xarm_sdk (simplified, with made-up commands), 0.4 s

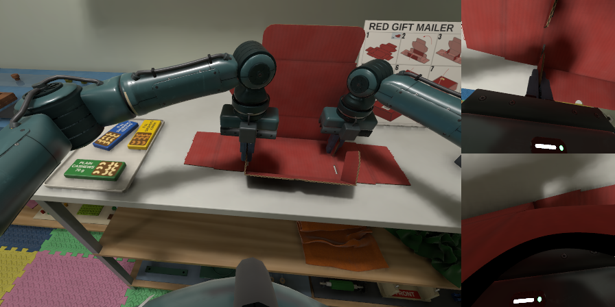R 561 -232 16, 13 -1 -99, -5 -100 0, 2. L 467 1 60, 4 0 -100, -4 -100 0, 2. Base. Head 5 43. Camera 108 8 394, 73 6 -68, 9 -100 0
right.set_servo_cartesian([561.5, -231.9, 15.8, 179.9, -7.4, -2.9])
right.set_gripper_position(19)
left.set_servo_cartesian([466.9, 0.9, 59.8, 180.0, -2.3, -2.5])
left.set_gripper_position(17)
base.move(0.0, 0.0, 0.0)
head.move(4.9, 43.0)

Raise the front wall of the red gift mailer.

right.set_servo_cartesian([562.6, -232.2, -7.9, 179.2, -6.5, -1.9])
right.set_gripper_position(0)
left.set_servo_cartesian([478.0, -0.1, 61.5, 180.0, 4.3, -2.6])
left.set_gripper_position(326)
base.move(0.1, 0.0, 0.0)
